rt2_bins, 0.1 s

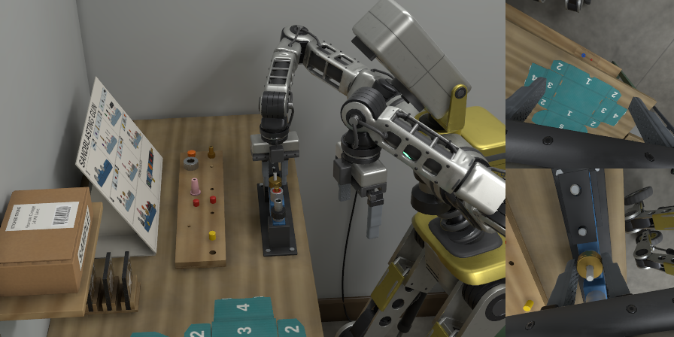R 327 -240 99, 0 0 -100, -98 20 0, 32. L 350 270 355, 0 0 -100, 0 100 0, 110. Camera 891 1368 1244, -25 -80 -55, -95 32 -3

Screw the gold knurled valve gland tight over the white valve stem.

0 128 128 128 128 128 128 147 128 128 128 128 128 128 0
